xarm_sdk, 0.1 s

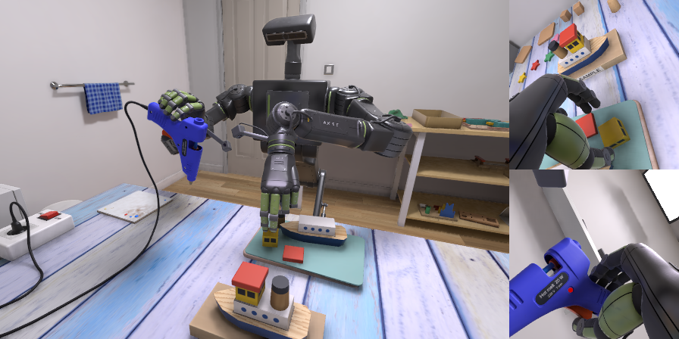R 617 -130 277, 99 -8 -15, 17 54 82, 45, tips 16 10 124, 21 69 125, 4 71 126, -13 73 121, -28 67 109. L 596 90 82, 0 0 -100, -98 -22 0, 55, tips 15 -12 125, 24 -81 125, 6 -82 126, -10 -41 66, -21 -39 60. Base. Camera 1061 222 370, -88 -32 -34, -34 94 0
right.set_servo_cartesian([617.3, -129.7, 276.5, 100.2, 33.4, 90.9])
right.set_gripper_position(396)
right.move_thumb(16.1, 10.0, 124.4)
right.move_index(21.2, 68.7, 124.9)
right.move_middle(3.6, 70.9, 125.7)
right.move_ring(-12.9, 73.0, 121.5)
right.move_little(-27.8, 67.1, 108.9)
left.set_servo_cartesian([595.6, 89.5, 81.6, -179.9, -0.3, -77.2])
left.set_gripper_position(486)
left.move_thumb(15.0, -11.7, 124.5)
left.move_index(23.5, -81.2, 125.2)
left.move_middle(6.3, -81.8, 125.6)
left.move_ring(-9.8, -40.5, 65.9)
left.move_little(-21.1, -39.3, 59.9)
base.move(0.0, 0.0, 0.0)

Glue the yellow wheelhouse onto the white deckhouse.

right.set_servo_cartesian([617.3, -129.7, 276.7, 100.2, 33.4, 90.9])
right.set_gripper_position(263)
right.move_thumb(15.9, 24.8, 123.2)
right.move_index(21.0, 64.5, 124.0)
right.move_middle(3.7, 67.5, 124.8)
right.move_ring(-12.9, 70.7, 121.0)
right.move_little(-27.8, 66.8, 109.4)
left.set_servo_cartesian([595.3, 89.1, 64.3, -180.0, -0.2, -77.3])
left.set_gripper_position(488)
left.move_thumb(15.1, -11.5, 124.5)
left.move_index(23.5, -81.4, 125.2)
left.move_middle(6.3, -82.0, 125.6)
left.move_little(-21.7, -39.3, 59.3)
base.move(0.0, 0.2, 0.0)
